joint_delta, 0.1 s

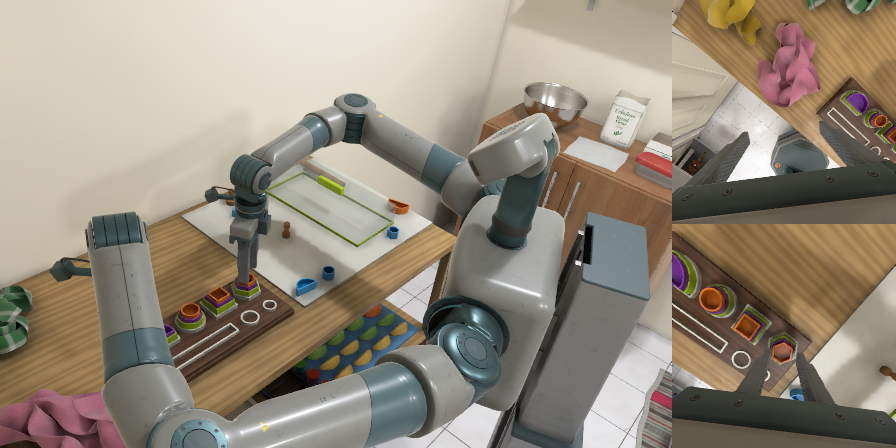R joints 96 27 -96 104 94 -85 68, 580 -81 86, 0 0 -100, 15 -99 0, 46. L joints 111 59 -94 106 104 -100 76, 553 369 226, -1 0 -100, 48 -88 0, 128. Torso joints 640. Base. Camera 86 917 1023, 23 -78 -58, -93 -36 11

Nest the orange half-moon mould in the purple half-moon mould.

R514556510550513484449536 L500499500500500500501500 B500500500
